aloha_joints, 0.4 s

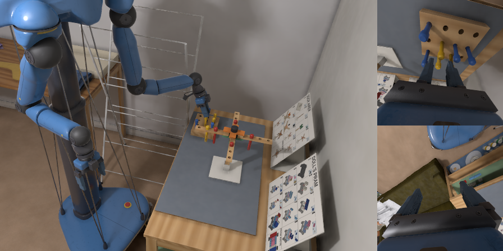R joints 8 -40 136 0 -88 0, 225 -236 973, 14 -2 -99, 14 99 0, 94. L joints 49 2 93 13 -76 -35, 405 513 920, 37 10 -93, -25 97 0, 33. Torso joints 835. Base. Camera 927 -877 2004, -32 71 -63, 88 46 7
[0.850, 0.030, 1.622, 0.221, -1.330, -0.619, 0.35, 0.137, -0.697, 2.375, -0.002, -1.540, 0.005, 1.00, 0.835, 0.000, 0.000, 0.000]

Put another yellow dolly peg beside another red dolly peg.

[0.848, 0.031, 1.599, 0.221, -1.308, -0.622, 0.35, 0.136, -0.697, 2.375, -0.002, -1.540, 0.006, 1.00, 0.835, 0.000, 0.000, 0.000]
